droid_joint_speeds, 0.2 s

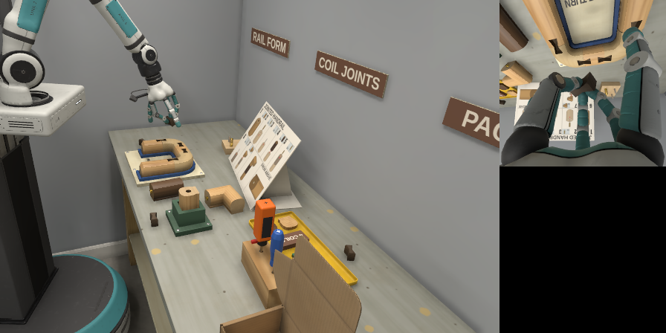R joints -29 14 131 -19 18 -1, 477 206 995, 32 6 -95, 63 73 26, 10, tips 0 -14 146, 89 -29 145, 7 10 146, -7 10 145, -89 -29 145. Torso joints 744. Base. Camera 706 -1211 1520, 6 89 -45, 100 -3 7

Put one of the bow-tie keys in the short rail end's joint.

[-0.50, 0.20, -0.18, -0.37, 0.23, -0.63, 1.00, 0.000, 0.000, 0.000, 0.000, 0.000, 0.000, 0.000, 0.000, 0.000, -0.005, 0.000, 0.004, 0.000, 0.000, 0.000, 0.000, 0.000, 0.000, 0.00]
